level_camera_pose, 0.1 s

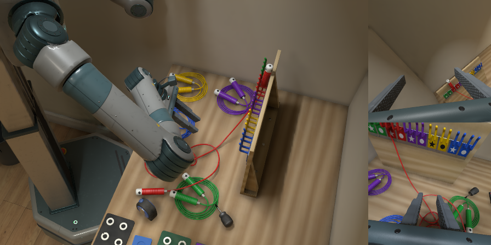R 29 1237 828, 68 72 -14, -18 -2 -98, 36. L 49 785 1098, 83 29 -48, -56 42 -72, 128. Camera 1426, 0 83 56, 100 1 0
R507809457568572486482498402036 L512696524583529452444542428128

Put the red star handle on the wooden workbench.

R519801468568571483478498402036 L512696525583529452444542428128
